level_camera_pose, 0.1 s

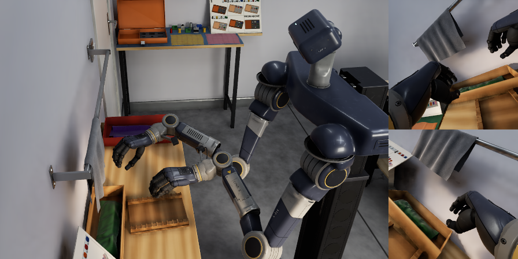R -245 880 1122, -48 76 -44, -66 -64 -40, 22, tips 15 28 124, 21 66 125, 4 65 126, -13 66 121, -27 67 110. L -111 880 986, -64 76 -12, 70 65 30, 23, tips 15 -28 124, 21 -66 126, 4 -66 125, -12 -66 121, -28 -68 109. Base. Camera 1057, 1 54 84, 100 -1 0
R439720530452576456434436460022t500500500i500500500m500500500r500500500l500500500 L472720497436576488570565530023t500500500i500500500m500500500r500500500l500500500 B500500500

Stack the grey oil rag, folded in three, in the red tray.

R439720531452576456435436460022i500500499r500499500 Li500499499 B510526488
